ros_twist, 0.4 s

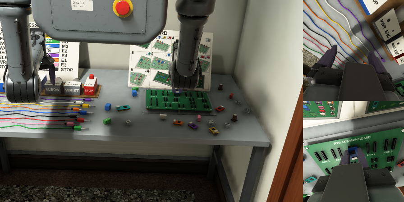R 506 -283 45, 0 0 -100, 0 -100 0, 26. L 380 320 103, 0 0 -100, 64 -77 0, 94. Base. Camera -847 -104 696, 88 -4 -47, -1 -100 5

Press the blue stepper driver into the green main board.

right_twist: {linear: {x: -0.003, y: 0.000, z: -0.024}, angular: {x: 0.00, y: 0.00, z: 0.00}}
right_gripper: {position: 0.018}
left_twist: {linear: {x: 0.000, y: 0.000, z: 0.000}, angular: {x: 0.00, y: 0.00, z: 0.00}}
left_gripper: {position: 0.094}
cmd_vel: {linear: {x: 0.000, y: 0.000}, angular: {z: 0.000}}
